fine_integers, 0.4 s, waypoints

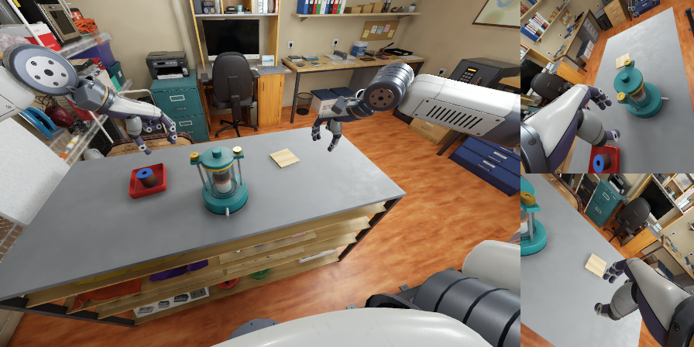R 525 -339 243, 0 1 -100, 99 17 0, 51, tips 15 14 125, 24 79 125, 6 80 125, -10 40 66, -21 40 59. L 572 141 291, 0 0 -100, -57 82 0, 50, tips 15 -14 124, 24 -79 125, 6 -80 125, -10 -40 65, -22 -39 59. Base. Camera 128 -21 567, 68 -18 -71, -26 -97 0
52480,-33925,24294,-20180,-24021,-62,5052,1519,1418,12465,2358,7940,12525,632,8002,12491,-999,4012,6574,-2105,3951,5933,57220,14139,29134,9470,-29946,30,5031,1511,-1413,12432,2410,-7917,12513,588,-7971,12495,-982,-4018,6545,-2169,-3895,5879,0,0,0

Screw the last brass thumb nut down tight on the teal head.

52503,-33965,24291,-20223,-23992,-47,5088,1503,1396,12414,2357,7925,12525,580,8047,12521,-1002,4013,6577,-2077,3947,5935,55912,20529,31512,12913,-28576,-5,5116,1495,-1428,12433,2406,-7924,12511,584,-7978,12491,-958,-4042,6488,-2146,-3901,5916,0,-2,0
